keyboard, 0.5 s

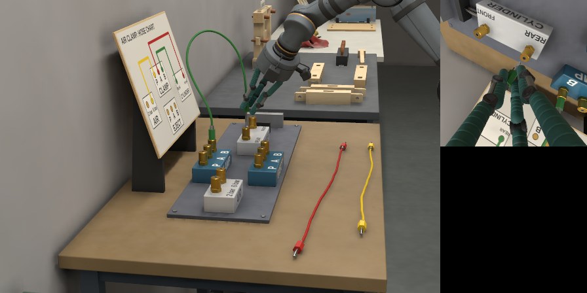R 73 472 1937, -43 81 41, 61 59 -53, 19. Base. Camera 620, 0 29 96, 100 2 0

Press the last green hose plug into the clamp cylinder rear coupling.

> f22 s3 x19
